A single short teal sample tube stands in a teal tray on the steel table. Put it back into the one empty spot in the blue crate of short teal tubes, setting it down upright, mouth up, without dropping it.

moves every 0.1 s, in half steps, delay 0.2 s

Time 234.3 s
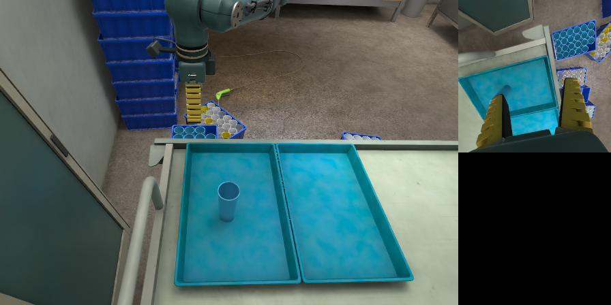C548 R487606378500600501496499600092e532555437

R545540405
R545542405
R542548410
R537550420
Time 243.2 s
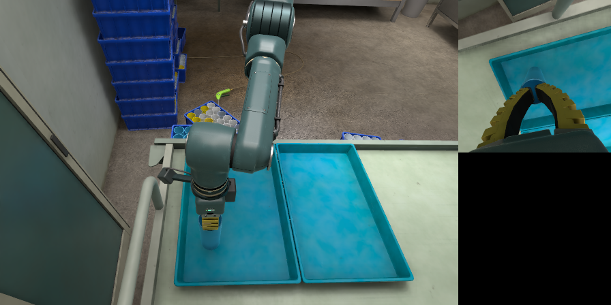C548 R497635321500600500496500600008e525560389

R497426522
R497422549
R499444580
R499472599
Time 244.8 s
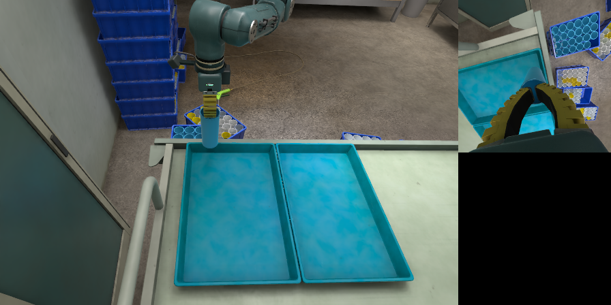C548 R494617392500600499496501600008e538570452

R497502613
R497502613
R497504613
R497506613
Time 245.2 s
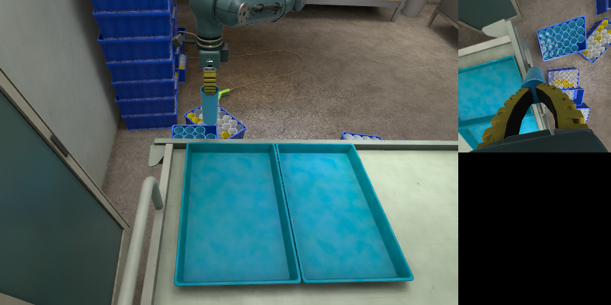C548 R493617416500600499496501600008e551568464

R497506613
R497508613
R497512613
R497516613
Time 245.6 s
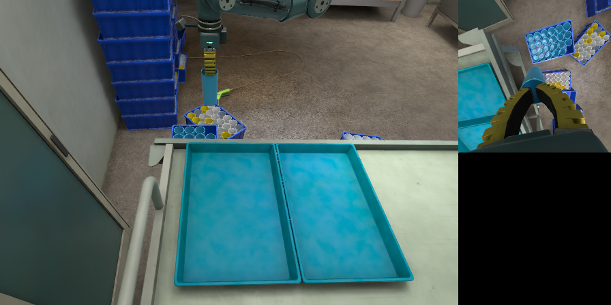C548 R492618441500600498496502600008e565569458

R497520613
R495524613
R497530611
R498538608
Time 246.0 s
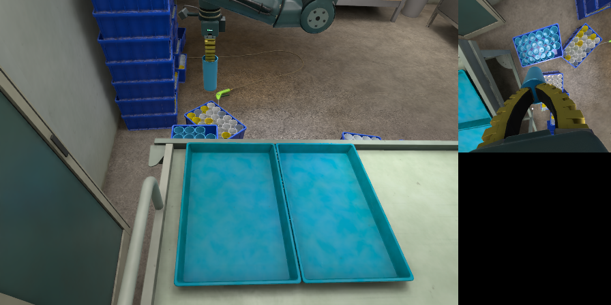C548 R491622467500600498496502600008e557574438

R498548604
R497556600
R498568589
R498580577
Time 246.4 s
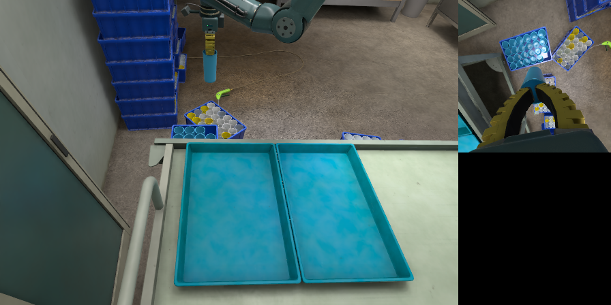C548 R490631490500600498496502600008e542579439

R499592559
R499596542
R501582523
R501560510
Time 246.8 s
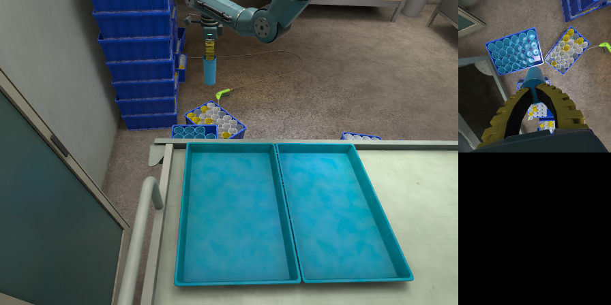C548 R490646504500600498496502600008e534582445

R501534504
hold
hold
hold
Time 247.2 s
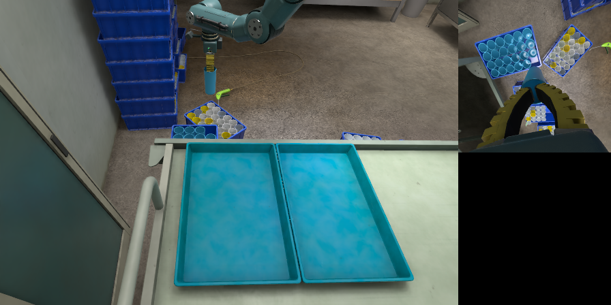C548 R490659507500600499496501600008e531584447

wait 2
R500506500
R500516500e500516500
R498528501e502532499
R500538500e502540499
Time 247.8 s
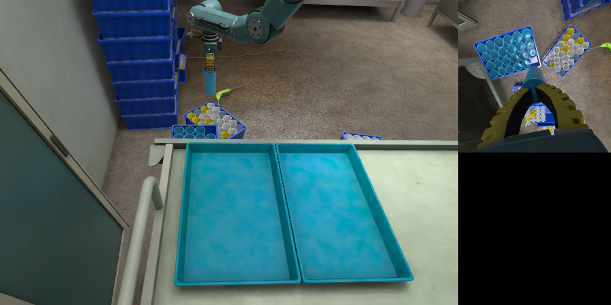C548 R490660507500600499496501600008e531585447

R500544500e500540500
R500550500e498542501
R500550500e500544500
R500544500e502544499
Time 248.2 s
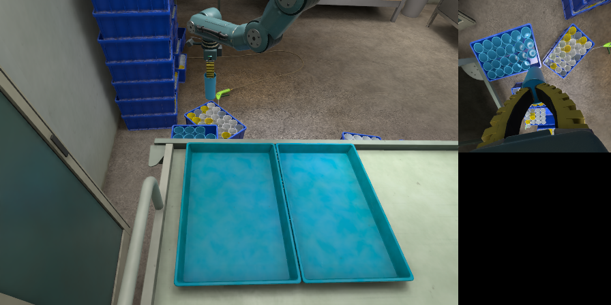C548 R490669507500600499496501600008e531595448

R500540500e502542499
R500540500e502542499
R500542500e500542500
R500542500e500542500
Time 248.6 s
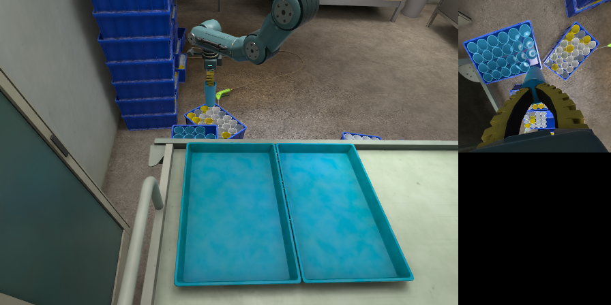C548 R490678507500600499496501600008e531602448

R500542500e500542500
R500542500e502542499
R500540500e502542499
R500542500e500542500
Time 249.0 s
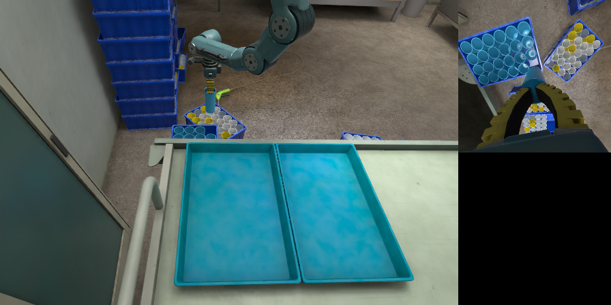C548 R490688507500600499496501600008e531611448

R500542500e500542500
R500540500e502542499
R500540500e502542499
R500542500e500540500
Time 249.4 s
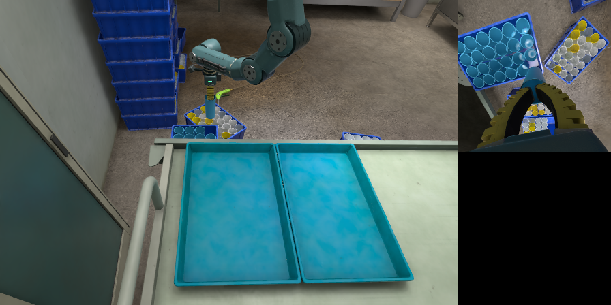C548 R490698507500600499496501600008e531623448

R500536500e502538499
R500524500e503536497
R500512500e501522497
hold
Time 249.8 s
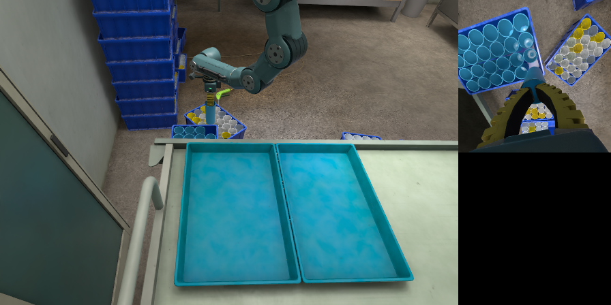C548 R490706507500600499496501600008e531631447

hold
hold
R500502500
hold
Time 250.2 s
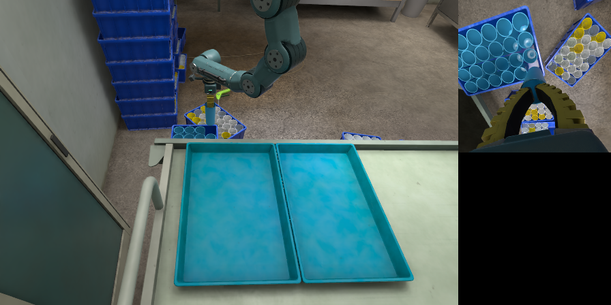C548 R490707507500600499496501600008e531632447

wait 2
R502522499
R501548497
R501566497
R500574500
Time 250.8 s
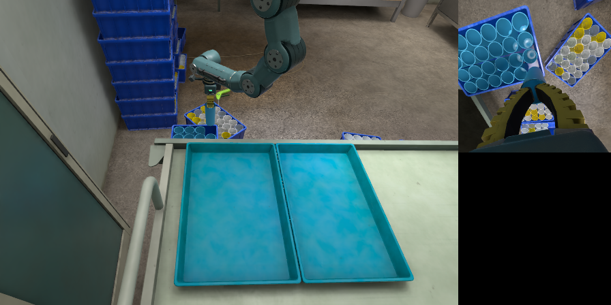C548 R490709507500600499496501600008e531632448

R500580500
R500580500503500501500
R502578499
R502574499
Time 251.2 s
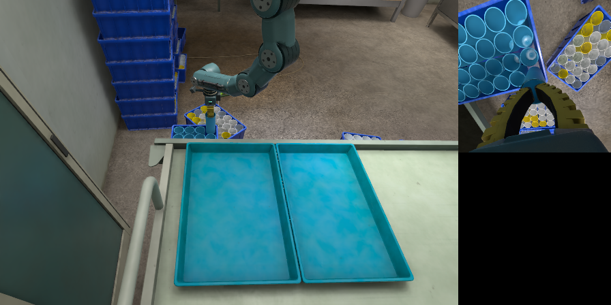C548 R490727507500600499496501600008e526635452

R500562500
R498548501
R498536501
R500526500
